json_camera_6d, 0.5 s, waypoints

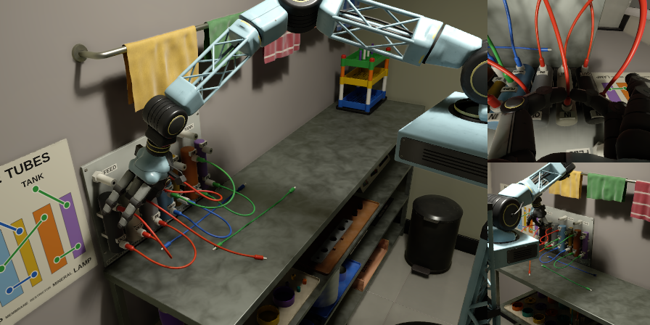R -273 106 1222, -30 78 54, -55 32 -77, 4, tips 0 -15 158, 30 107 170, 0 11 160, -30 107 170. Base. Camera 867, -4 -88 -46
{"arm": {"position": [-0.273, 0.106, 1.222], "rotation": [0.778, 0.530, -0.337, -0.552, 0.321, -0.769], "gripper": 0.004, "thumb": [0.000, -0.015, 0.158], "index": [0.030, 0.107, 0.170], "middle": [0.000, 0.011, 0.160], "ring": [-0.030, 0.107, 0.170]}, "base": [0.000, 0.000, 0.000]}

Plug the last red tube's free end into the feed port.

{"arm": {"position": [-0.251, 0.091, 1.203], "rotation": [0.742, 0.544, -0.392, -0.610, 0.307, -0.731], "gripper": 0.017, "thumb": [0.000, -0.021, 0.159], "index": [0.030, 0.124, 0.157], "middle": [0.000, 0.019, 0.160], "ring": [-0.030, 0.126, 0.156]}, "base": [0.000, 0.000, 0.000]}
